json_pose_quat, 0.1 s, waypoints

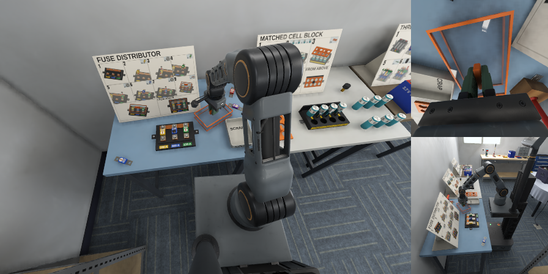R 499 87 53, -1 0 -100, 83 55 0, 12. Base. Head -4 60. Camera 7 162 649, 50 -3 -87, -7 -100 0
{"arm": {"position": [0.499, 0.087, 0.053], "rotation": [0.003, -0.474, -0.881, 0.001], "gripper": 0.012}, "base": [0.000, 0.000, 0.000], "head": [-0.068, 1.048]}

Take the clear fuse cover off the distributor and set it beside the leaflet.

{"arm": {"position": [0.500, 0.088, 0.047], "rotation": [0.005, -0.474, -0.881, 0.001], "gripper": 0.032}, "head": [-0.066, 1.047]}
